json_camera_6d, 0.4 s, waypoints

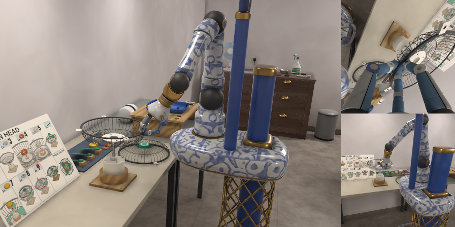R -106 74 1358, -56 76 34, -80 -59 1, 0, tips 0 -7 144, 4 3 145, -5 4 145. Base. Camera 682, 4 -96 -28
{"arm": {"position": [-0.106, 0.074, 1.358], "rotation": [-0.212, 0.270, -0.939, -0.804, -0.595, 0.010], "gripper": 0.000, "thumb": [0.000, -0.007, 0.144], "index": [0.004, 0.003, 0.145], "middle": [-0.005, 0.004, 0.145]}, "base": [0.000, 0.000, 0.000]}

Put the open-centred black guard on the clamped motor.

{"arm": {"position": [-0.110, 0.142, 1.379], "rotation": [-0.204, 0.274, -0.940, -0.810, -0.586, 0.005], "gripper": 0.050, "thumb": [0.000, 0.025, 0.118], "index": [-0.033, -0.019, 0.100], "middle": [0.033, -0.019, 0.100]}, "base": [0.000, 0.000, 0.000]}
